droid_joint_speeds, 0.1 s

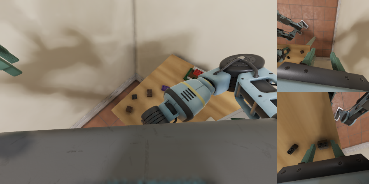R joints 103 19 -114 132 -120 78 80, 257 -59 21, 0 1 -100, -62 78 1, 51. L joints 151 68 -99 118 -68 104 -3, 399 334 353, 1 0 -100, 82 57 1, 51. Torso joints 402. Base. Head -3 60. Camera 182 -3 550, 50 -3 -87, -5 -100 0

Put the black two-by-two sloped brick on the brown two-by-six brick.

[0.00, 0.00, 0.00, 0.00, 0.00, 0.00, 0.00, 0.90, 0.00, 0.00, 0.00, 0.00, 0.00, 0.00, 0.00, 0.54, 0.000, 0.000, 0.000, 0.00, 0.00, 0.00]
